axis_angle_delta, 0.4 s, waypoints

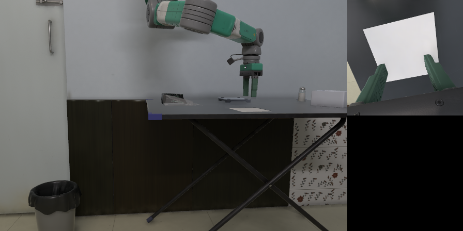R 373 -45 817, 0 0 -100, -28 96 0, 59. Base. Camera 161 -1200 874, -9 99 -13, 100 9 1

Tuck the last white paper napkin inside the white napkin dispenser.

position: 0.1 0.0 -5.2; rotation: 0.08 -1.00 -0.06 0.2
base: 0.0 0.0 0.0
